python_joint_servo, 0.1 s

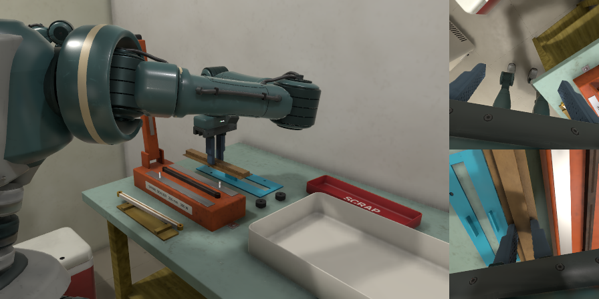R joints 67 66 -72 108 -99 90 -10, 425 -323 88, 0 0 -100, -77 64 1, 21. L joints 87 26 -77 93 88 -102 66, 473 87 192, 0 0 -100, 0 -100 0, 110. Torso joints 393. Base. Camera -517 -463 462, 93 11 -34, 12 -99 0
right.servo_j([1.176, 1.150, -1.255, 1.885, -1.729, 1.575, -0.173])
right.gripper.move(0.021)
left.servo_j([1.518, 0.455, -1.337, 1.624, 1.533, -1.784, 1.159])
left.gripper.move(0.110)
torso.move(0.393)
base.move(0.000, 0.000, 0.000)

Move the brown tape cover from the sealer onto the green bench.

right.servo_j([1.104, 1.134, -1.287, 1.856, -1.794, 1.486, -0.179])
right.gripper.move(0.015)
